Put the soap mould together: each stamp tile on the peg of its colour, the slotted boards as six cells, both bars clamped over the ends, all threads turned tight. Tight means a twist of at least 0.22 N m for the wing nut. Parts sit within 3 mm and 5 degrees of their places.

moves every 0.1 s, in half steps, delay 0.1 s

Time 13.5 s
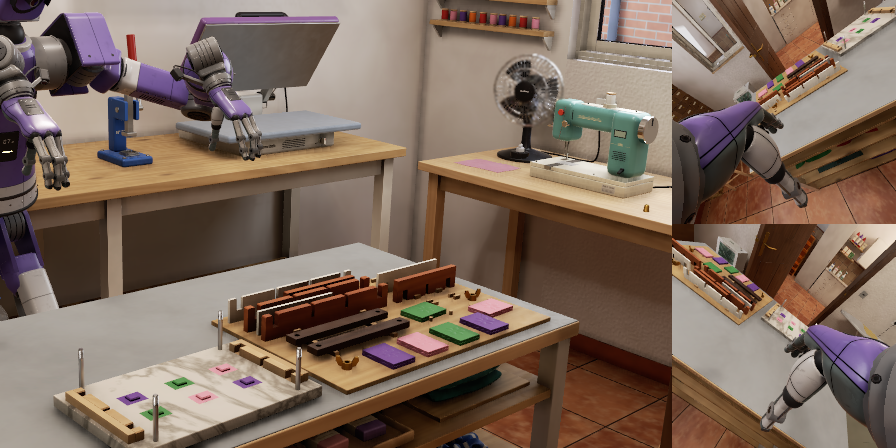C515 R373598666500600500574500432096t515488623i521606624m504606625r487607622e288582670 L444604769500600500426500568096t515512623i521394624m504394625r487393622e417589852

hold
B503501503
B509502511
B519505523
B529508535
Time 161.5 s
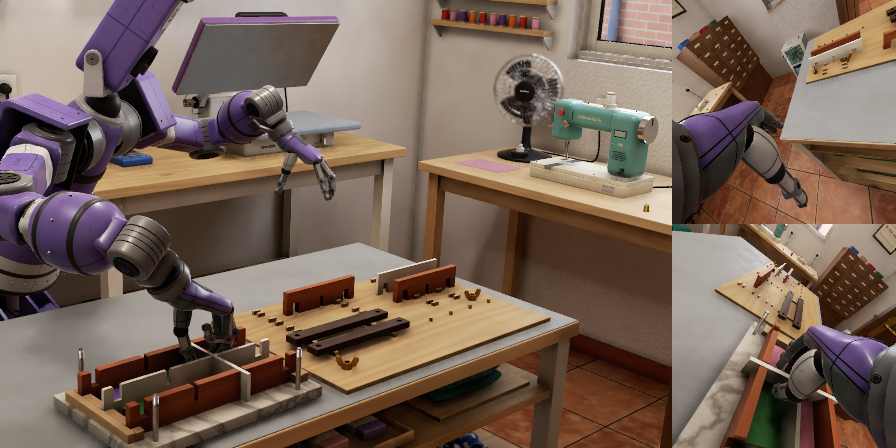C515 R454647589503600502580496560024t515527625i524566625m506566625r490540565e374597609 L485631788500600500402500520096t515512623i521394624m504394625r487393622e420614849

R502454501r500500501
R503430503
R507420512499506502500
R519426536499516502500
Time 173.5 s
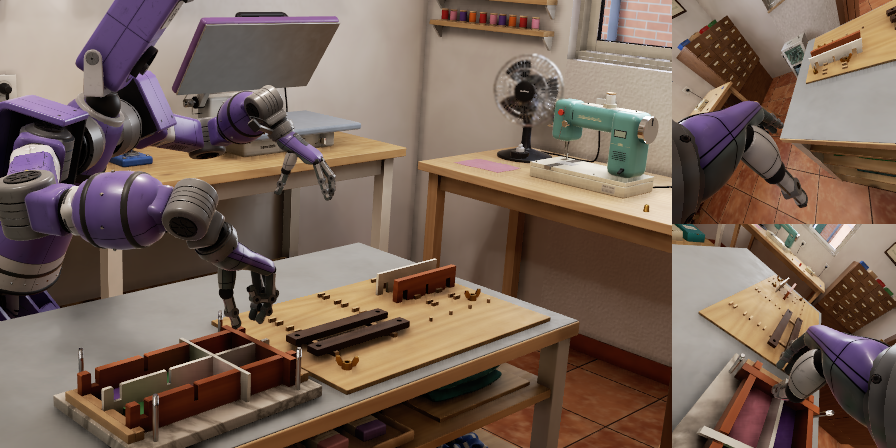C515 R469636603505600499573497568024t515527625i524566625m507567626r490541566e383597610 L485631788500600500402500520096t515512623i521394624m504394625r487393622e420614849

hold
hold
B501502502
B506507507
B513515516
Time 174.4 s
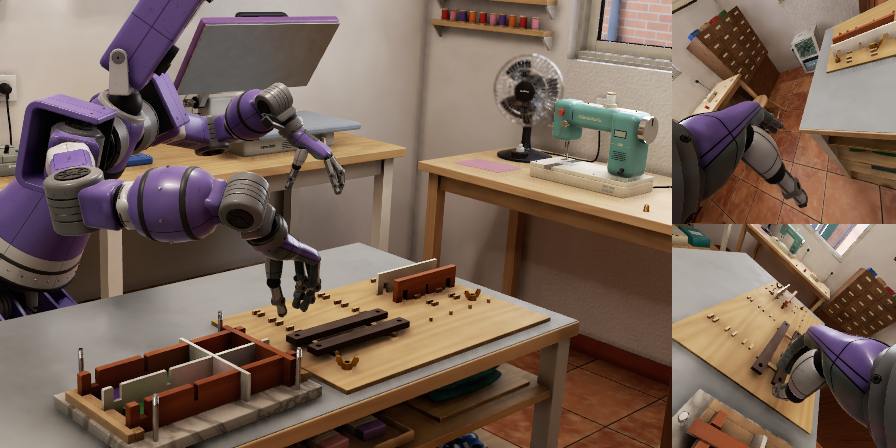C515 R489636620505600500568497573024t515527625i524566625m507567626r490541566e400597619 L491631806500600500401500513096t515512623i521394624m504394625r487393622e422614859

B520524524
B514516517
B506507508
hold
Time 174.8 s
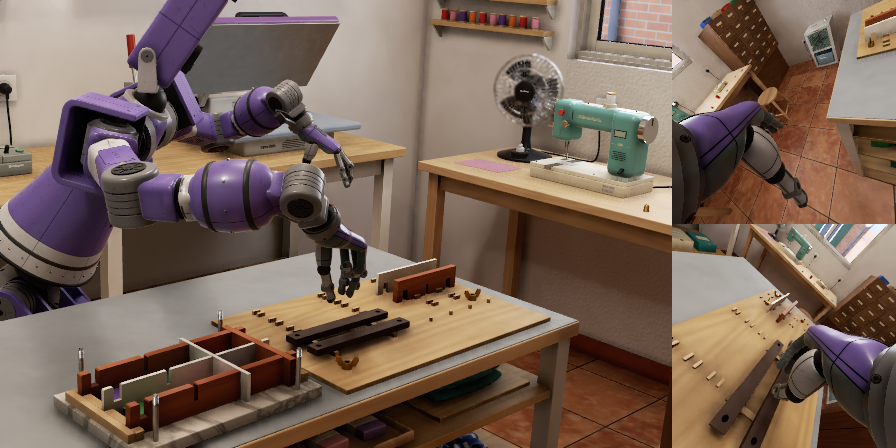C515 R506636637505600500563497578024t515527625i524566625m507567626r490541566e419597631 L496631822500600500400500507096t515512623i521394624m504394625r487393622e423614872

R497500497
hold
hold
hold
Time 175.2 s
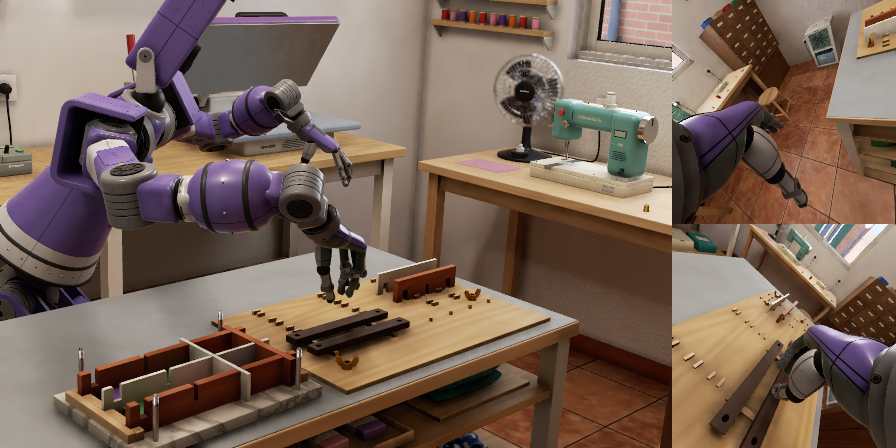C515 R505636636506600500563497577024t515527625i524566625m507567626r490541566e419597631 L495631822500600500400500507096t515512623i521394624m504394625r487393622e423614873

hold
hold
R506502516500510500500t500503500i500499500m500499500
R515502535500524500500t501507498i500497499m500497499r500500499
R524504557499540502500t500503500i500498500m500497500r500500501
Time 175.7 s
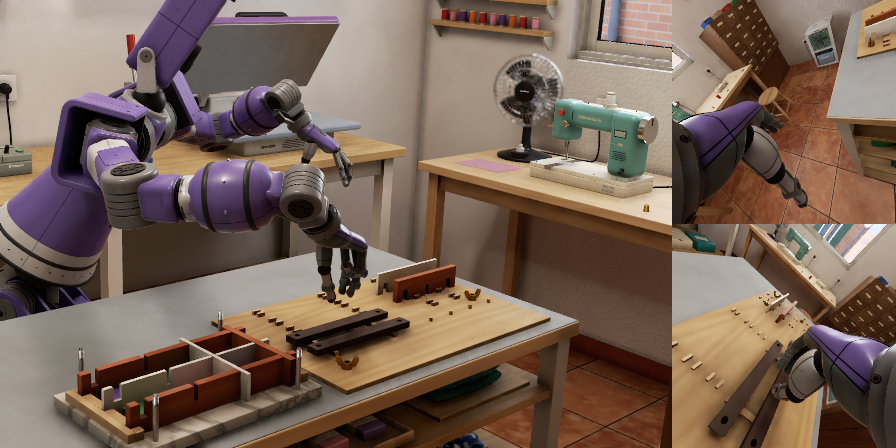C515 R506636637506600500565497576024t515528625i524566625m507567626r490541566e419597631 L496631822500600500400500507096t515512623i521394624m504394625r487393622e423614873

R533506574501552502500t500503499m500498499
R537508583501558502500t500505499i499498500m500498499r500500499
R540506588502562501500t500499500i500499500m500499500r500499500
R539506592502564501500t500503500i500498500m500498500r500500499
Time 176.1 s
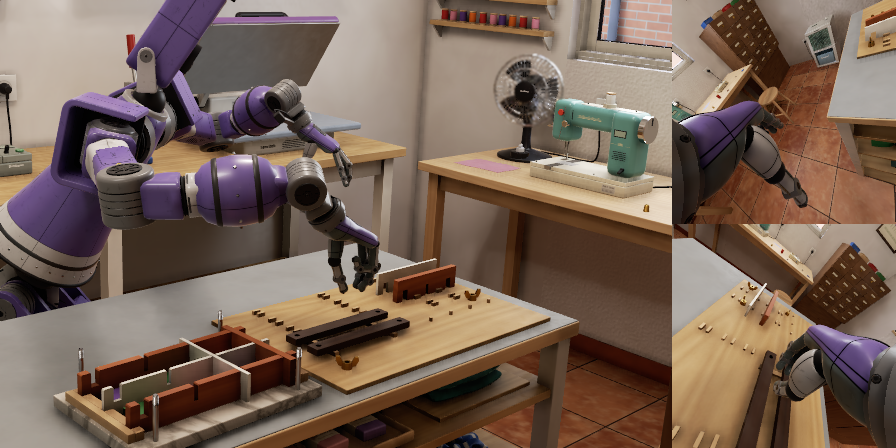C515 R512637651503600498587498550016t515533624i524564625m506563625r490541566e418597631 L496631822500600500400500507096t515512623i521394624m504394625r487393622e423614873

R539506590502562501500t500497501i500499500m500500501r500500501
R539506590502562501500e565500529
R541506591501564498500e582498542
R541504591501566498500
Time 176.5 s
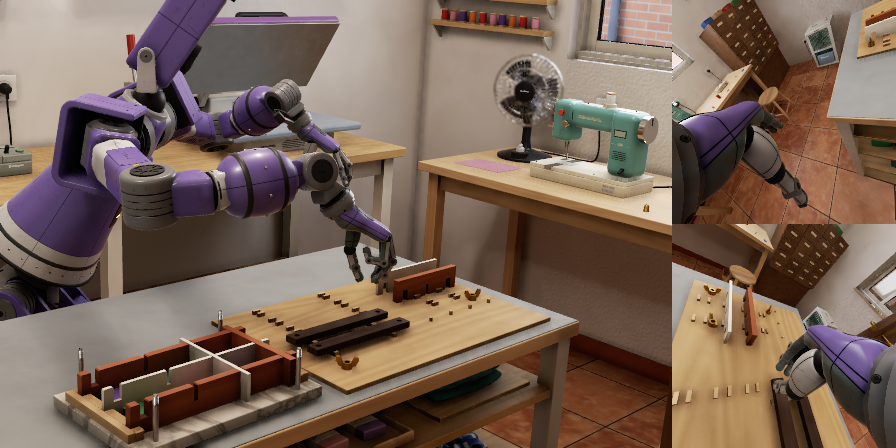C515 R519639670501600498600499508015t515533624i523562625m507563625r490540566e428597635 L496631822500600500400500507096t515512623i521394624m504394625r487393622e423614873

R541506591502566501500
R540508588502564501500
R538508586502562501500
R537508583502560501500
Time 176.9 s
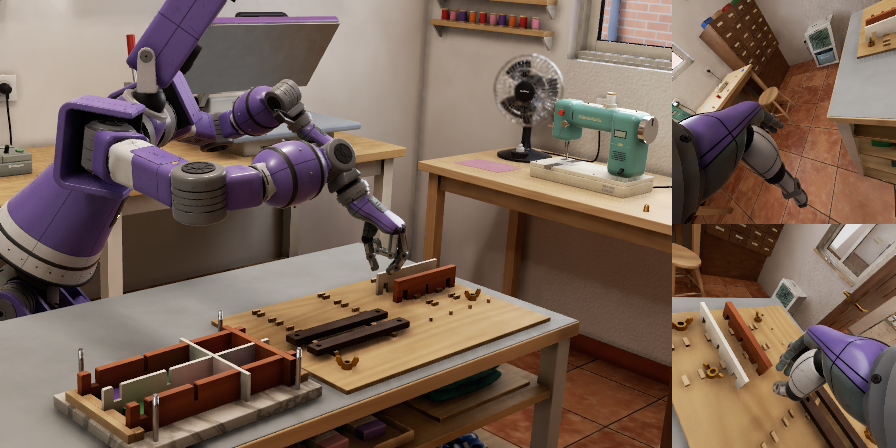C515 R528640688500600499593499463016t515532624i523562625m506563625r490540566e447598649 L496631822500600500400500507096t515512623i521394624m504394625r487393622e423614873

R534506580502556501500e576498605
R526504563500544500500
R517502542500530500500
R507504519500516500500
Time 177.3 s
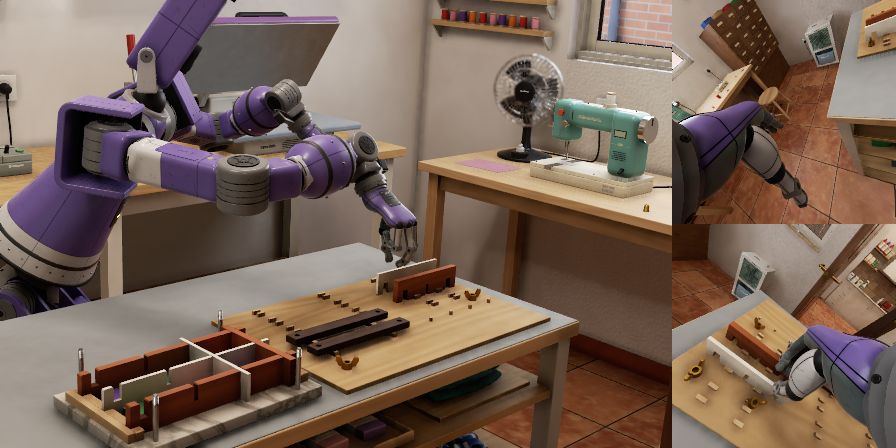C515 R534641704500600500572500431016t515532624i523562625m506563625r490540566e462599669 L496631822500600500400500507096t515512623i521394624m504394625r487393622e423614873

hold
hold
hold
R500500500
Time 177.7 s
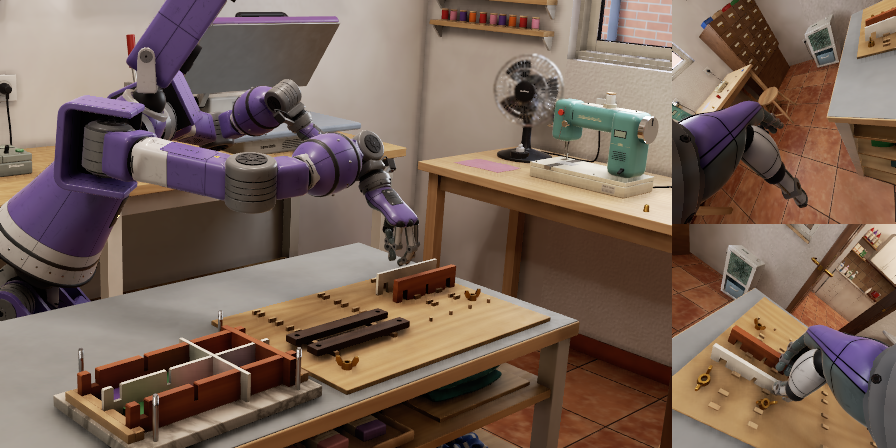C515 R535641707500600500567500426016t515532624i523562625m506563625r490540566e464599673 L496631822500600500400500507096t515512623i521394624m504394625r487393622e423614873

hold
R501500498
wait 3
R499510502
R499522502
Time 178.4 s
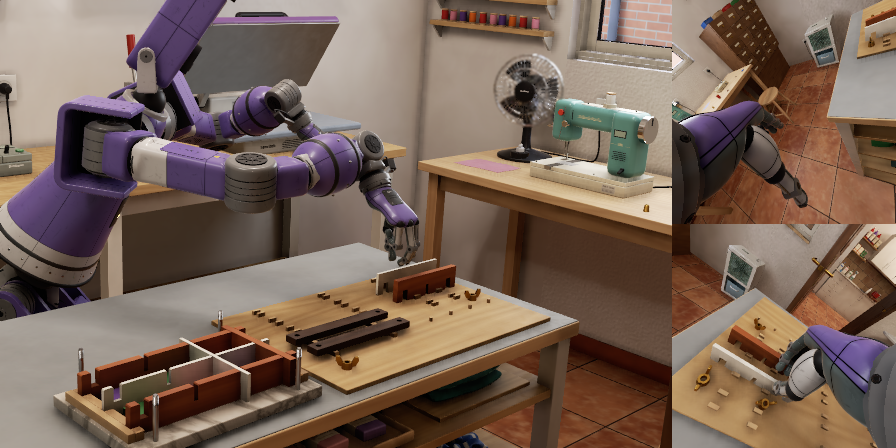C515 R535641706500600500567500426016t515532624i523562625m506563625r490540566e464599673 L496631822500600500400500507096t515512623i521394624m504394625r487393622e423614873

R499532502500498500500
R501532502
R500528500
R500522500
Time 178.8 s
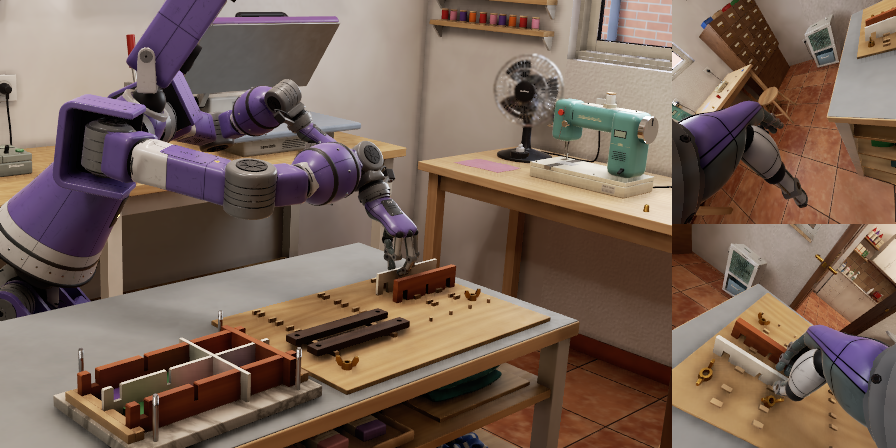C515 R535648707500600500568500426016t515532624i523562625m506563625r490540566e464602673 L496631822500600500400500507096t515512623i521394624m504394625r487393622e423614873

R500510500
hold
hold
Rt500503500i500498500m500497500
Rt500505500i500496500m500495500
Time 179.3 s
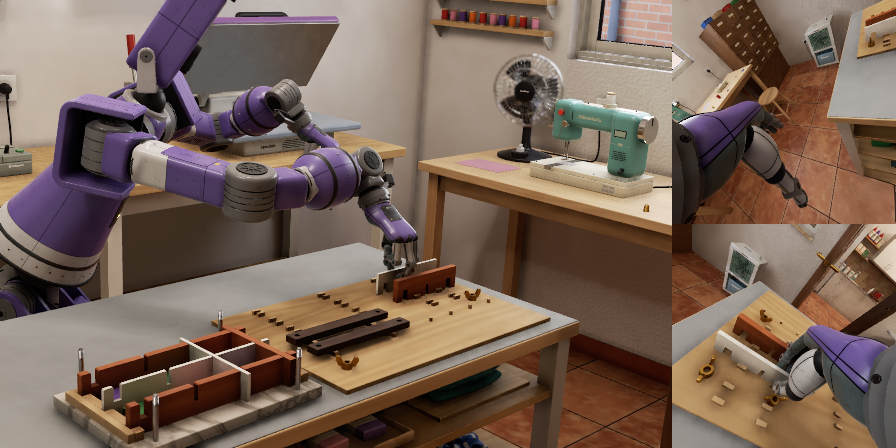C515 R535650707500600500568500426016t515532624i523562625m506563625r490540566e463603673 L496631822500600500400500507096t515512623i521394624m504394625r487393622e423614873

Ri500496500m500494500
Rt500505500i500495500m500494500
Rt500504500i500495500m500494500
Rt500504500i500495500m500494500
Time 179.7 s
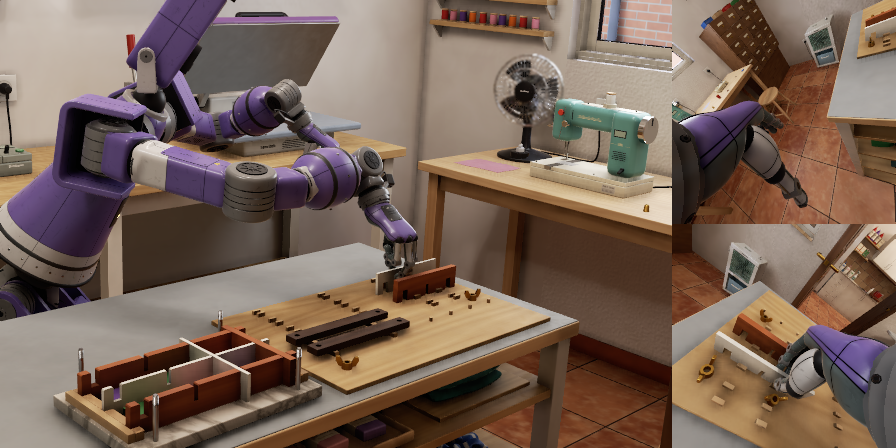C515 R535650707500600500568500426006t515537624i523558625m507557626r490540566e463603673 L496631822500600500400500507096t515512623i521394624m504394625r487393622e423614873

Rt500499500i500495500m500500499
Rt500505498i500499499m499497498
R500502500t501511496i499498498m499496497r500500498
Rt501515495i499497498m499494498r500500497
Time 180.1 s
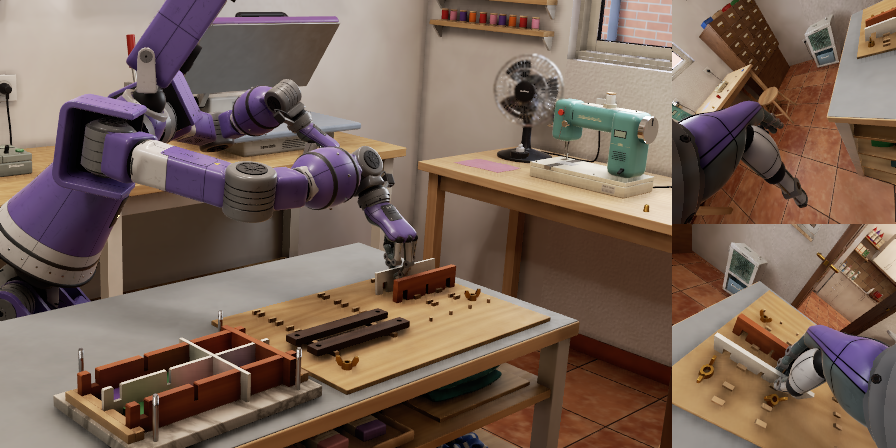C515 R535649707500600500568500426004t515536625i524554626m506555626r490540566e463603673 L496631822500600500400500507096t515512623i521394624m504394625r487393622e423614873

Ri499495498m500494497
Rt501512496r500500497e499520504
Ri499494498m500493497r500500497e495544509
Re494556515
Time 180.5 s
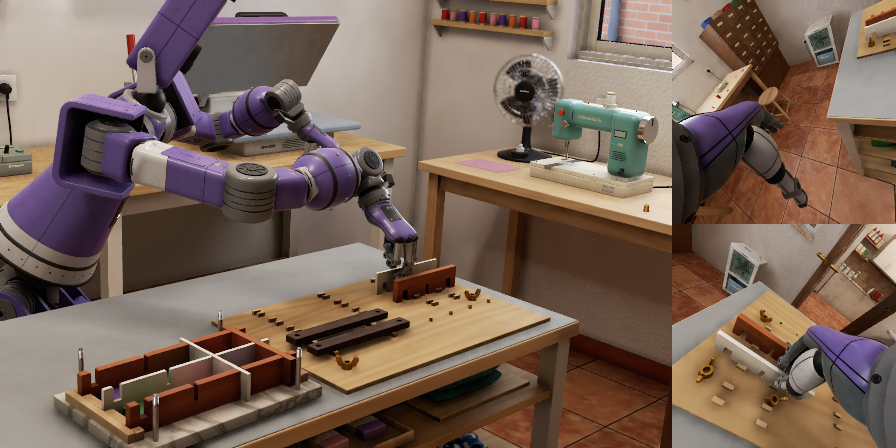C515 R535650707500600500568500426002t515538624i524555625m507555625r490540563e463605673 L496631822500600500400500507096t515512623i521394624m504394625r487393622e423614873

Rr500500497e494558521
Re493558525
Re494554529
Rr500501498e493552533
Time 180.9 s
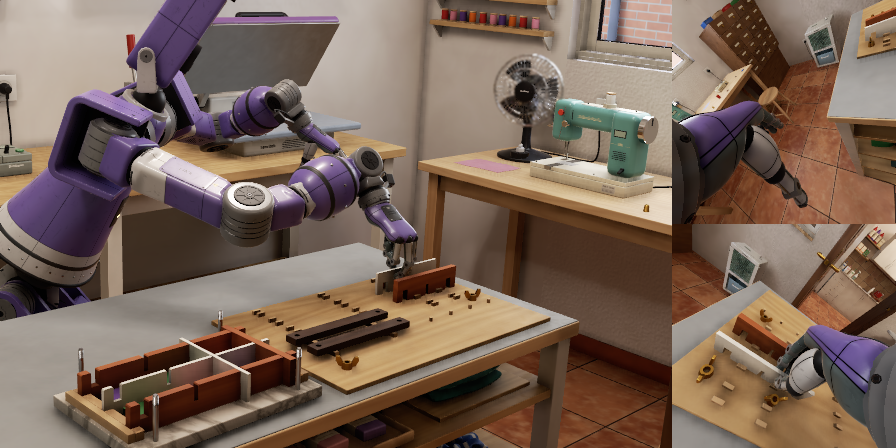C515 R535650707500600500568500426002t516538624i524555625m507555626r490541559e462616677 L496631822500600500400500507096t515512623i521394624m504394625r487393622e423614873

Re492550537
Re491548541
Rr500501498e492544543
Re491542547
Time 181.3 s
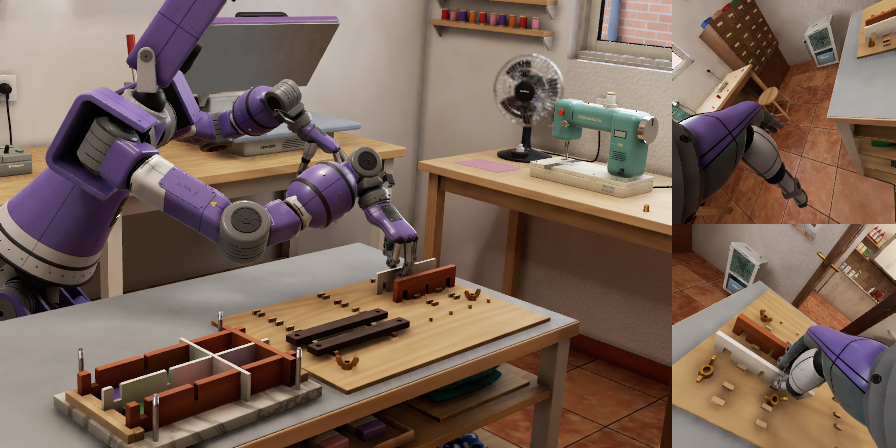C515 R535650707500600500568501426002t516538624i524555625m507555626r490541557e460627684 L496631822500600500400500507096t515512623i521394624m504394625r487393622e423614873

R499494502e494532544
R499476502e503506526
R498460499
R496450493498502499500
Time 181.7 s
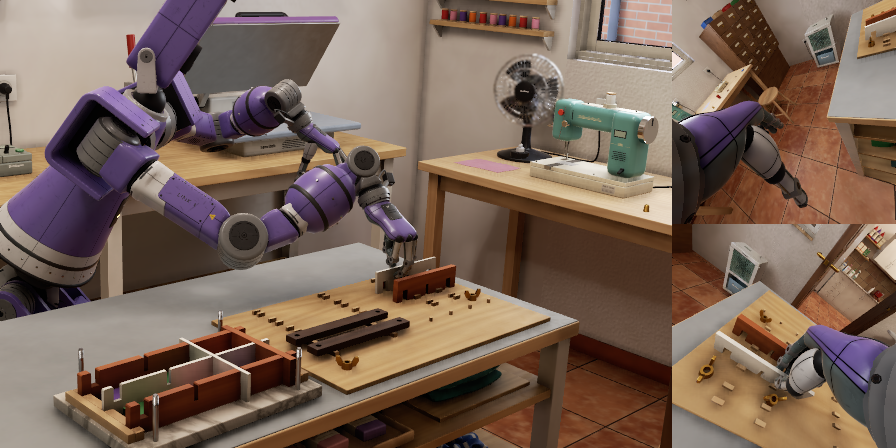C515 R535648707500600500568501426002t516538624i524555625m507555626r490542556e459633692 L496631822500600500400500507096t515512623i521394624m504394625r487393622e423614873

R493448490499504498500e508494523
R486448482501508498500e499520579
R465458455500516500500e486538610
R441470423499526502500e478536600
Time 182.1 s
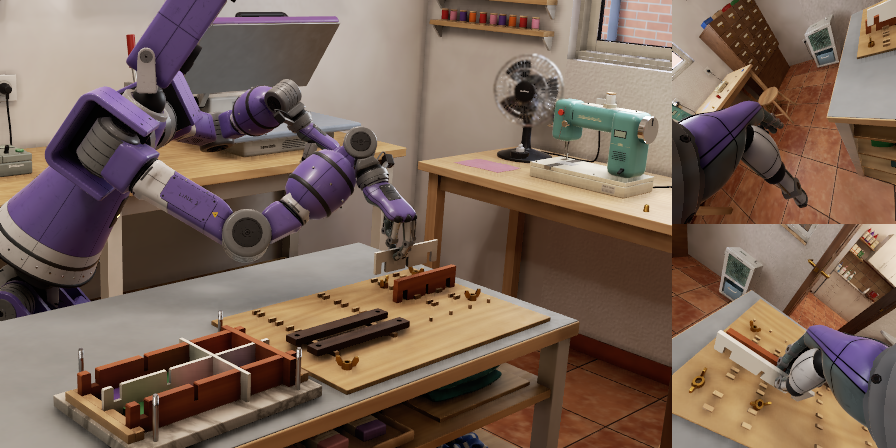C515 R534637705501600500566499425002t516538624i524555625m507554626r490542556e460632698 L496631822500600500400500507096t515512623i521394624m504394625r487393622e423614873

R426482402499534502500e478528564
R423490397500536500500e484520535
R422492395498536499500e487516515
R422490395498536501500e492510500
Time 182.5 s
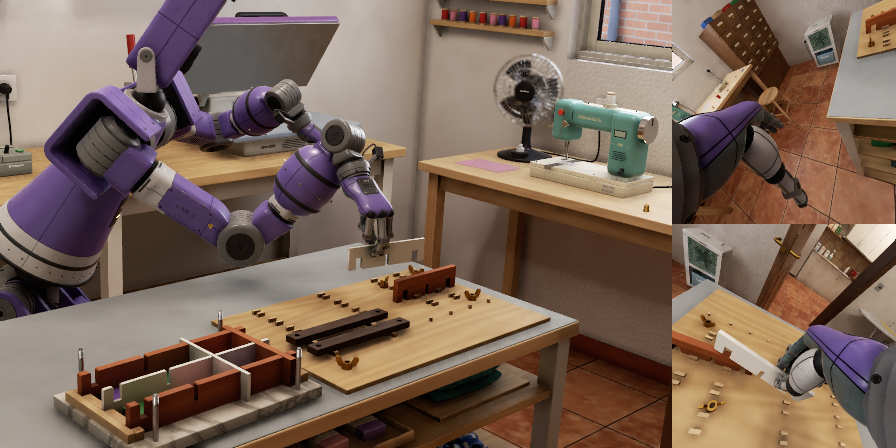C515 R521632687501600502548501413002t516538624i524555625m507554626r490542556e456638713 L496631822500600500400500507096t515512623i521394624m504394625r487393622e423614873

R422490395498536501500e497506487
R424490395498536499500e500504477
R424488395498536499500e501502467
R422486393498536499500e504498457
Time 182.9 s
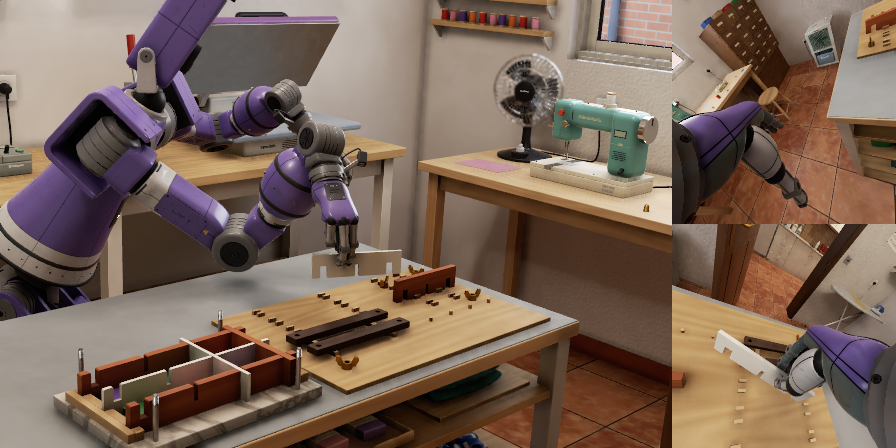C515 R505631665502600501525501403002t516538624i524555625m507554626r490542556e455639711 L496631822500600500400500507096t515512623i521394624m504394625r487393622e423614873

R424488395498534499500e502498449
R424490395498536499500e502496442
R423488397498536499500e506484456
R423488397498536499500e509480455
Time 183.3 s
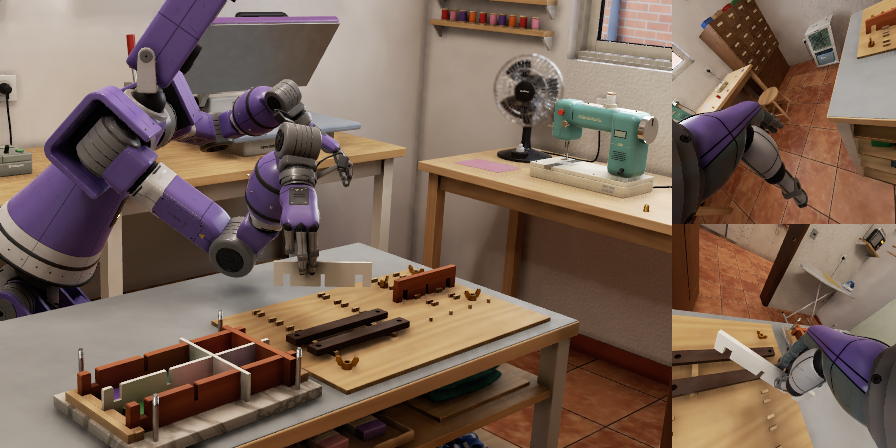C515 R489628644503600500500500400002t516538624i524555625m507554626r490542556e456639701 L496631822500600500400500507096t515512623i521394624m504394625r487393622e423614873

R423488397498534499500
R425490398500534500500
R422490395498536499500
R423490397498534499500
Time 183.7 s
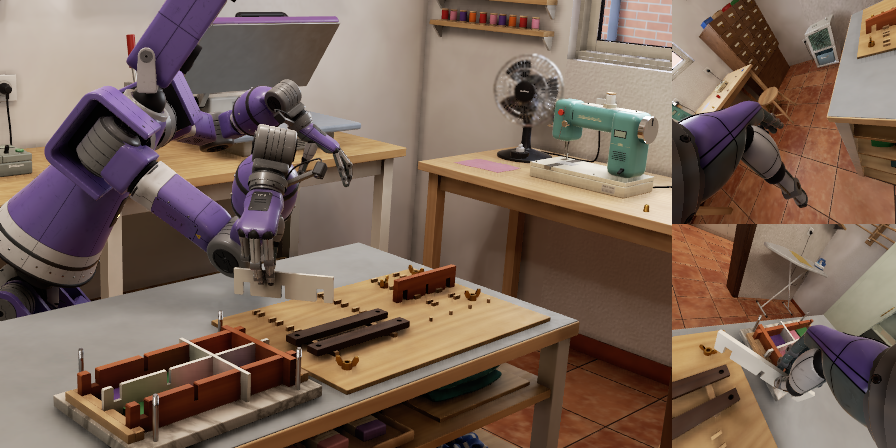C515 R473626622504600500475501403002t516538624i524555625m507554626r490542556e457635689 L496631822500600500400500507096t515512623i521394624m504394625r487393622e423614873

R424488400498534499500e508456450
R424488400498536499500e524432467
R426490400498534499500e514434456
R426490400498534499500e488452432
